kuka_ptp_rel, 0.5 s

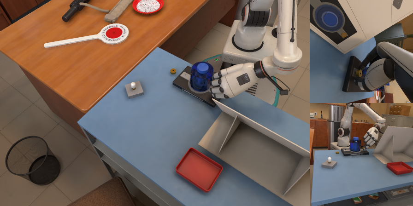R joints -17 10 109 -79 85 39, 550 -52 52, -34 -49 -81, 81 -58 1, 12, tips 21 43 177, 22 90 178, 9 62 105, -14 57 94, -30 56 84. Torso joints 311. Base. Camera 1239 -5 926, -50 -26 -82, -39 92 -5

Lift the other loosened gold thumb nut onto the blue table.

PTP_REL {A1 0.00, A2 -0.15, A3 0.22, A4 -0.03, A5 -0.26, A6 0.01}
GRIP(0.0)
SET_thumb({thumb_x 1.0, thumb_y 13.1, thumb_z -4.2})
SET_index({index_x 2.2, index_y -18.4, index_z -4.6})
SET_middle({middle_x -0.3, middle_y -0.1, middle_z -5.7})
SET_ring({ring_x 0.1, ring_y -0.1, ring_z -5.1})
SET_little({little_x 0.1, little_y 0.5, little_z -4.1})
